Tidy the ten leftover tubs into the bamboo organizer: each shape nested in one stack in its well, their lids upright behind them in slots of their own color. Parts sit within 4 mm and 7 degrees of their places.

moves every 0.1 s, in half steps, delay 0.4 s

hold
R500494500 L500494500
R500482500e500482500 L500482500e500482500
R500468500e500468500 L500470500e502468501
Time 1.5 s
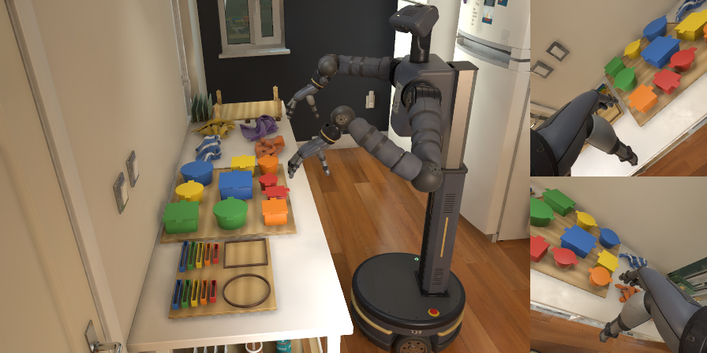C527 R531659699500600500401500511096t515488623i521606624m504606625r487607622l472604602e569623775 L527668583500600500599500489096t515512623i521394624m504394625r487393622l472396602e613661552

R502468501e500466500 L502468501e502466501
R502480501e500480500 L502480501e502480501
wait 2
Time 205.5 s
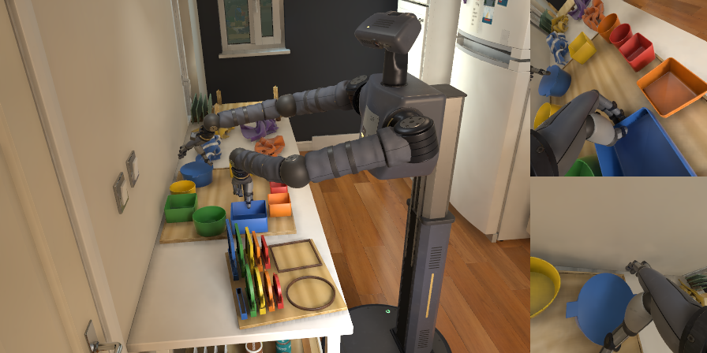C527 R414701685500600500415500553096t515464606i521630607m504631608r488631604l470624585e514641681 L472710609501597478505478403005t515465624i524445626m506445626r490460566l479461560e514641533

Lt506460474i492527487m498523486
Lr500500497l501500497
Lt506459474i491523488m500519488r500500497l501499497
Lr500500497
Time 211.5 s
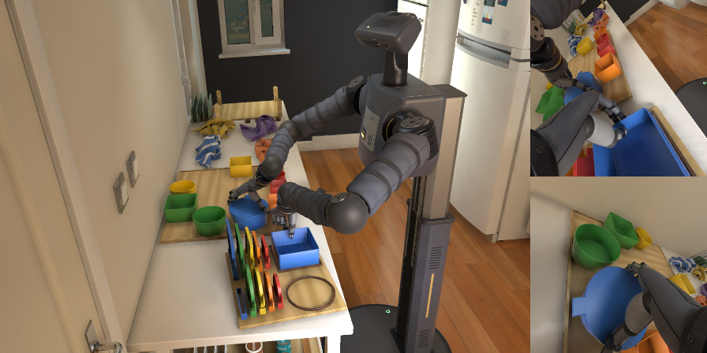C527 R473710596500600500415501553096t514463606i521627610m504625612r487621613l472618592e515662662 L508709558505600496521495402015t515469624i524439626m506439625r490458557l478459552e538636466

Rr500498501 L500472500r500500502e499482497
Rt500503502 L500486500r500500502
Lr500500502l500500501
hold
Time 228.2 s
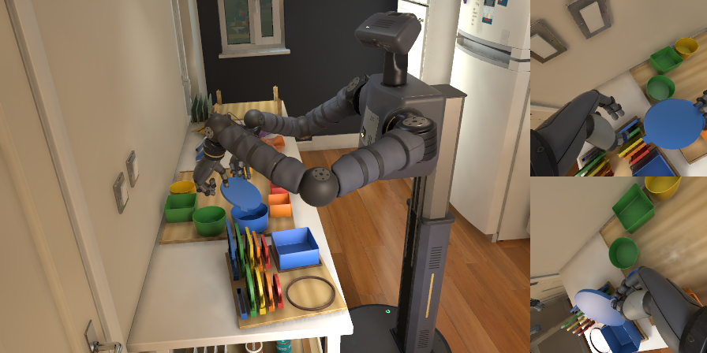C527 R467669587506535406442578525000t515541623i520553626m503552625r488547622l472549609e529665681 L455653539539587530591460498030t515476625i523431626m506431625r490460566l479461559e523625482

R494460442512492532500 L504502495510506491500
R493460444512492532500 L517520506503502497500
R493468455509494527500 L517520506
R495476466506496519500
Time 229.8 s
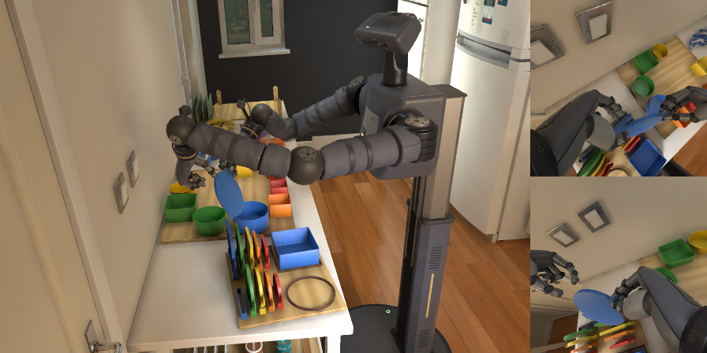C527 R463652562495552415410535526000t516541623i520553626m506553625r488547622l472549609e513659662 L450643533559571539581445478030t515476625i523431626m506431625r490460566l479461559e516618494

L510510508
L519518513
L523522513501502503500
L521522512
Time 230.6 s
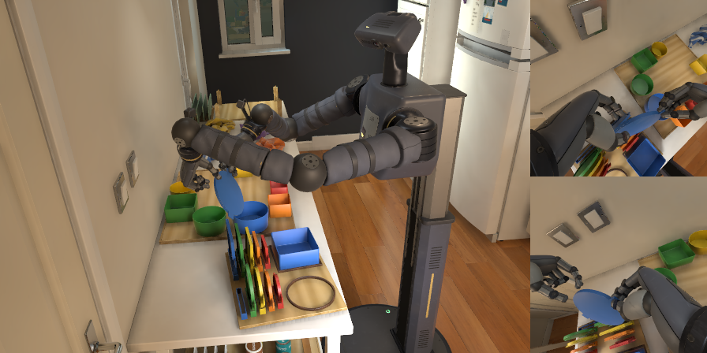C527 R463652563495552415410535526000t516541623i520553626m506553625r488547622l472549609e513659662 L453646535558572538581446478030t515476625i523431626m506431625r490460566l479461559e518622490

hold
hold
Lt500495500i500506500m500504500
Lt500494500m500505500
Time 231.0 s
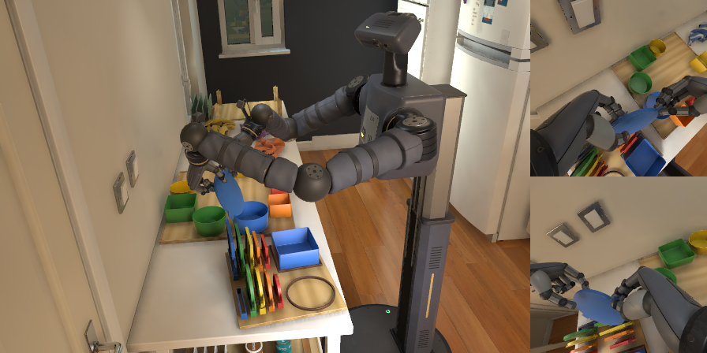C527 R463652563495552415410535526000t516541623i520553626m506553625r488547622l472549609e513659662 L456650537557572538582447478030t515476625i523431626m506431625r490460566l479461559e520626487

Lt500494500i500507500m500505500
Lt500495500i500507500m500505500
Rt503537479i498472484 Lt500496500i500507500m500505500
Lt500495500i500507500m500505500
Lt500495500i500507500m500505500
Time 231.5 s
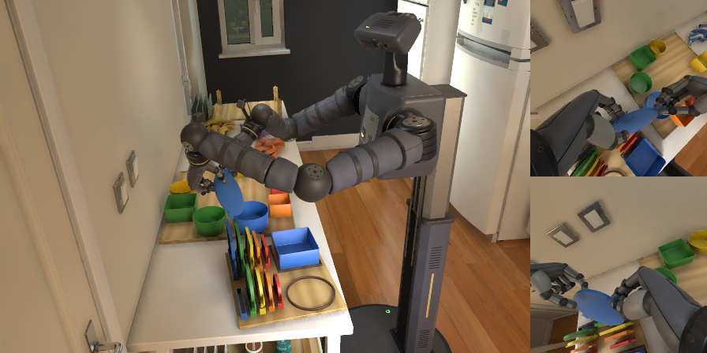C527 R463652562495552415410535526000t516541623i520553626m506553625r488547622l472549609e513659662 L456650537557572538582447478023t515472625i523435626m506434625r490460566l479461559e520626486

Lt500495500i500507500m500505500
Lt500495500m500505500
Lm500506500
Lt500499499m500505500
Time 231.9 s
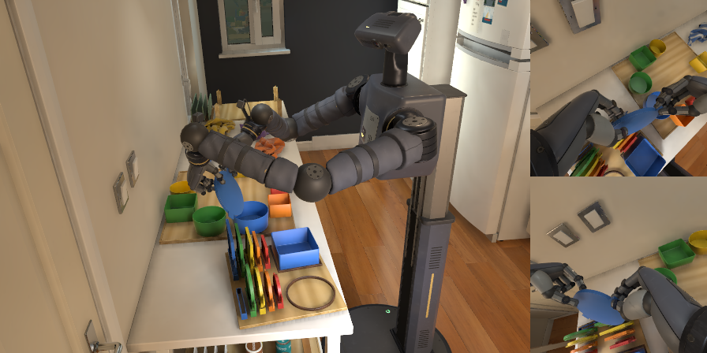C527 R463652562495552415410535526000t516541624i521553626m506553625r488547622l472549609e513659662 L456650537557572538582447478010t515467625i523443626m506440626r490460566l479461559e520626486

Lt502481493i497511496m500507496r500500498l500500499
Lt504465483i495519492m499512491r500500497l500500497
Lt507454472i493524487m498517487
Lt507456473m498516489r500500497
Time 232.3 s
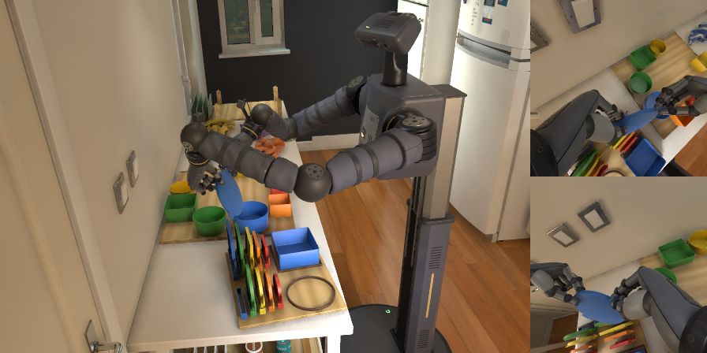C527 R463652562495552415410535526000t516540624i521553626m506553626r488547622l472549609e513659662 L456650537557572538582447478002t515464625i524448626m506446626r490460566l479461559e520626486

Lr500500497l501499498
Lm498516490l501499498
Lt506457474r500500497l501499498
Lr500500497l500500498
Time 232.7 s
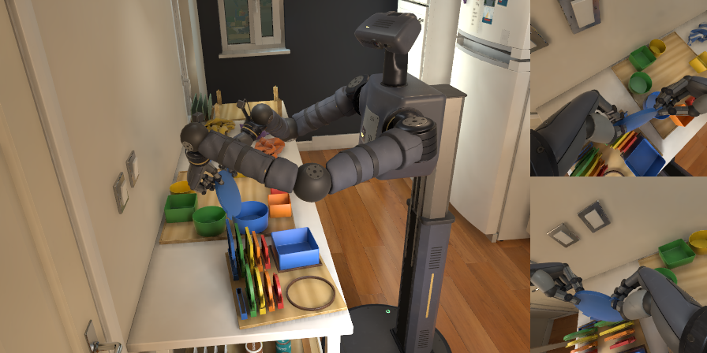C527 R463652562495552415410535526000t516540624i521552626m506553626r488547622l472549609e513659662 L456650537558572538582447478000t515462624i523450626m506450623r490460564l479461557e520626487

hold
Lr500499497l500500498
hold
hold
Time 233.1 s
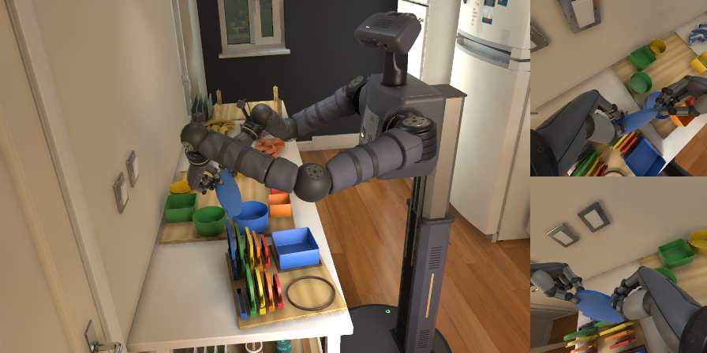C527 R463652562495552415410535526000t516540624i521553626m506553626r488547622l472549609e513659662 L456650537557572538582447478000t515461624i524450626m506449624r490460561l479460555e520626486

Rt501520491i498485493m499492496 Li492524487m498516490r499499499l500499499
Rt499500500i500499500m500499500
R502500501502500501500t500499500i501501500m500501500r500502500l500502500
Rt501498500i502503500m501503500r500503500l500503500 Lr500498499l500499499
R500500500500500500500t500498500i501504500m501504500r500505500l499505500
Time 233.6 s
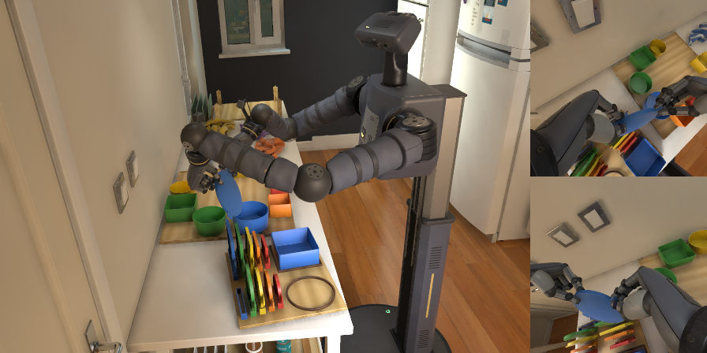C527 R463652562495552415410535526000t516540624i521553626m506553626r488547622l472549609e513659662 L456650537557572538582447478000t515461624i524450626m506449624r490459557l479460552e520626486

Rt500493500i500510500m500508500r501507499l500512500
Rt499488500i500512500m499511500r500519501l499515500
Rt499488500r500516500l500511500
Rt500495500r499510500l500508500
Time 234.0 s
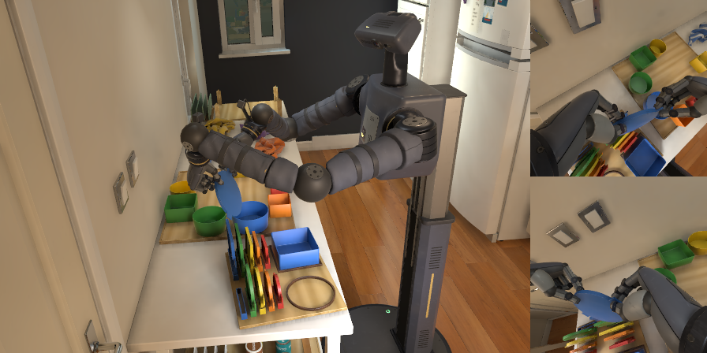C527 R463652562495553415410534527003t516537624i521555626m506555626r488549622l473551609e513659662 L456650537557572538582447478000t515461624i525450626m506449624r490458556l478458551e520626486

Ri500501500m499502500r500503499l501505500
Rt500502500
hold
hold
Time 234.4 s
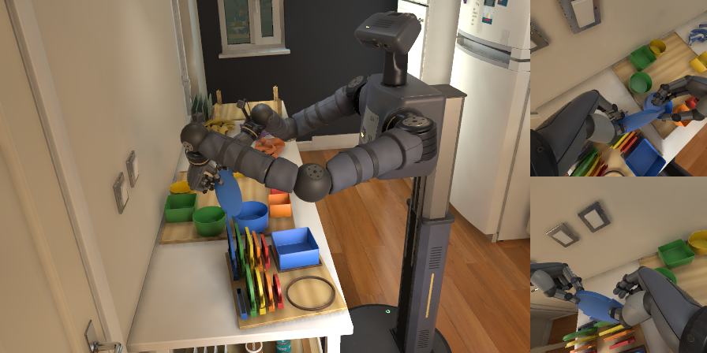C527 R463652562495553415410534527026t515525624i521567626m505566626r488566622l472565609e513659662 L456650537557572538582447478000t515461624i524450626m506449624r490457556l478458551e520626486

hold
R502486522
R505476544502498501500t500496500i500504500m500504500r500504500l500504500e506482541 L500498496m498515491
R507482562509494503500t500488500i500512500m500512500r500512500l500511500e511474557 L494492476
R510496572517488506500t500480500i500520500m500518500r500515501l500520500 L488486453496498499500
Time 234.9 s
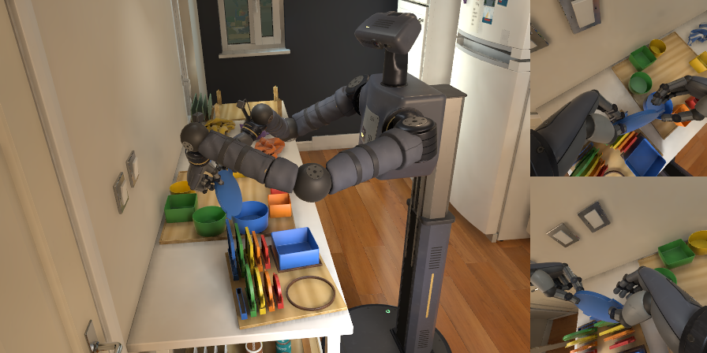C527 R463652562495553415410534527025t515527624i521567626m504567626r488568621l473570609e513659662 L456650537557572538582447478000t515461624i524450626m506449624r490457556l478458551e520626486

R512512571523484506500t500475500i500525500m500520500r500520501l500520498 L489490427485496499500e504468489
R514522565527480508500t500475500i500525500m500525500r500525501l500519494 L493500410475492499500
R513526562529480509500t500473495i500526495m500529496r500523498l500518491 L496510402470490500500
R515526563529480509500t501480493i500521492m500520495r500522494l499521488 L498520403470490500500
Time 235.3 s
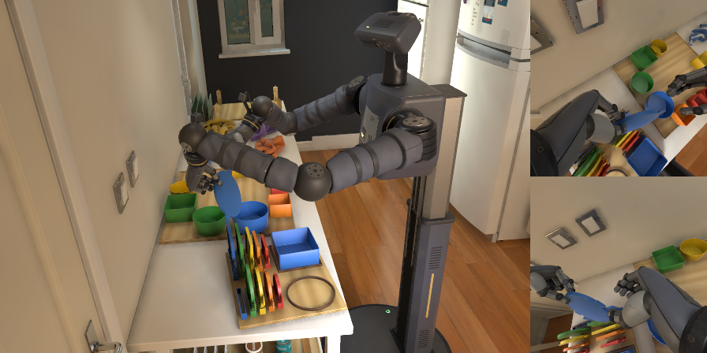C527 R464649573497557418409531525039t515520624i521574626m504574626r488575621l473577610e514656669 L455649534558572538582447478000t515461624i525450626m507449624r490457556l478458551e520626486

R515528563529480509500t500486493m500515493 L497534409470492500500
R513528562529480509500m500507496r500511495 L497546416472492500500t507457473
R513528562528480510500 L496556424475492499500
R515528563530480511500 L499562429477492500500
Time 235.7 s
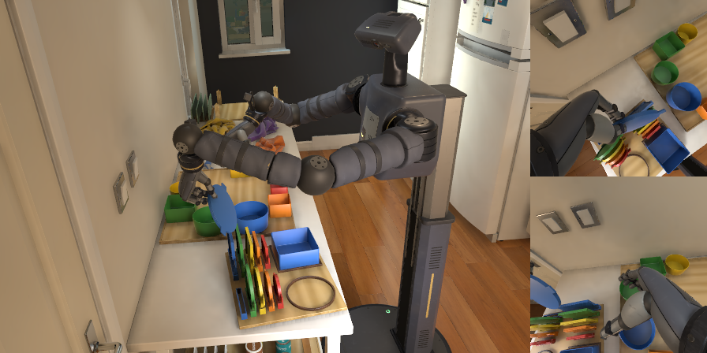C527 R467654588503572431404521518096t515487623i521606623m504606625r488603622l473601604e519652682 L453650514556578528582443493000t515461624i525450626m507449624r490457556l478458551e521620483

R515528563531480509500 L500566442483494500500
R516528561529480509500 L503568456489498500500e514522486
R516528561529480509500 L507568469494498500500
R516528561529480509500 L508562479
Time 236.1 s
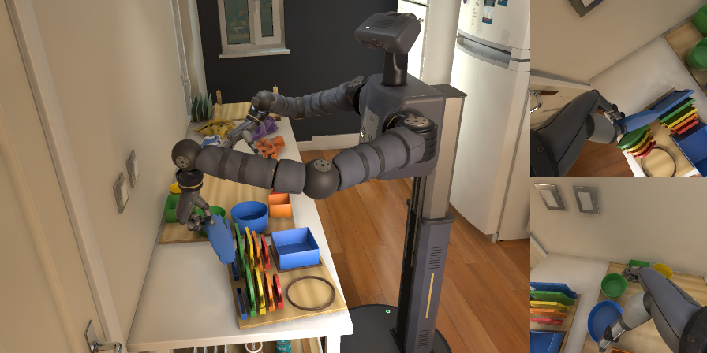C527 R470661602506585448401511506096t515478619i521616618m504616619r488616616l472612597e526648692 L453661496555582516582443509000t515461624i525450626m507449624r490457556l478458551e523621480

R515530563529480509500 L507554486
R515530563529480509500 L504540489
R514528559527482508500 L502522494
R513526556525482507500
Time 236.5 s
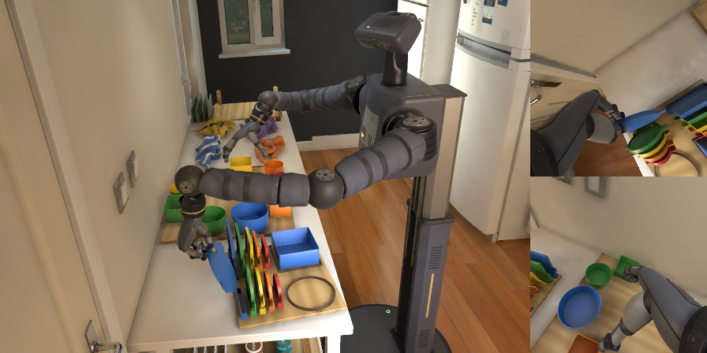C527 R473668617506595470400504492096t515478617i521616618m504616619r488617616l472612597e534643700 L454676486555583511581444516000t515461624i525450626m507449624r490457556l478458551e526626477

R511520545521486508500
R510514531515490506500
R505506515
hold
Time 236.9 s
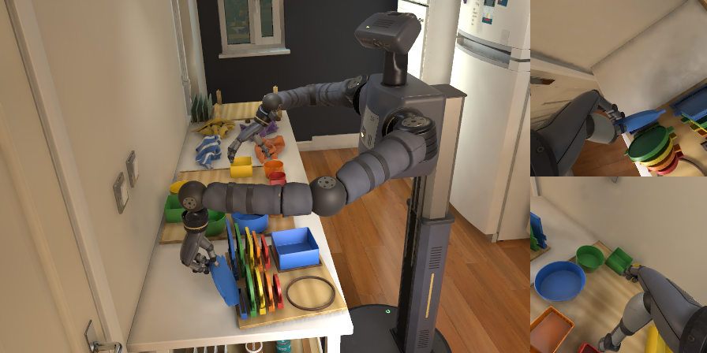C527 R476674631503600491402501479096t515478617i521616618m504616619r488617616l472612597e542639707 L455683484555583511581444516000t515461624i525450626m507449624r490457556l478458551e527630476

Lt508457473i491524487
hold
R500500500
L499502502494498498500
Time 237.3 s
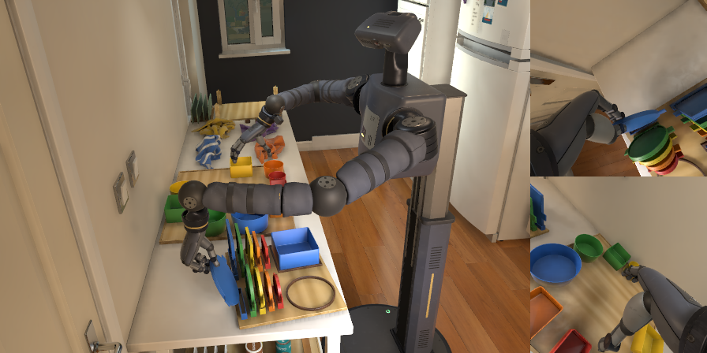C527 R477677637500600500404500472096t515478617i521616618m504616619r488617616l472612597e547636710 L455683484555583511581444516000t515461624i525450626m507449624r490457556l478458551e527630476

L497506503491494495500
L499510504493496495500
L505514504
L510516502
L509514499
